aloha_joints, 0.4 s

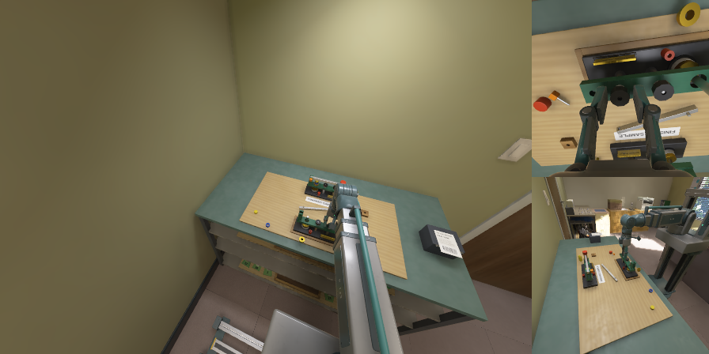R joints -9 89 33 32 0 -89 -166, 568 85 103, 0 0 -100, 8 100 0, 35. Torso joints 629. Base. Camera 32 201 844, 68 27 -69, 37 -93 0
[-0.163, 1.555, 0.033, 0.032, 0.001, -1.557, -2.898, 0.36, 0.629, 0.000, 0.000, 0.000]

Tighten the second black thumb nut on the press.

[-0.163, 1.555, 0.033, 0.032, 0.001, -1.557, -2.942, 0.00, 0.629, 0.000, 0.000, 0.000]
